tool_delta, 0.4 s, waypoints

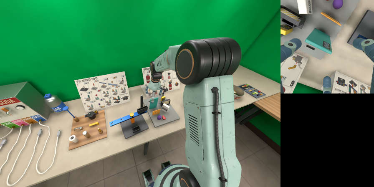R 103 542 503, 0 100 -1, -94 0 -33, 105, tips 0 -61 146, 52 30 147, -53 30 147. Base. Head -19 46. Camera 1520, 0 72 70, 100 0 0

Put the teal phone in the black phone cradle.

R498493506500500501501t500500501i500500500m500500500
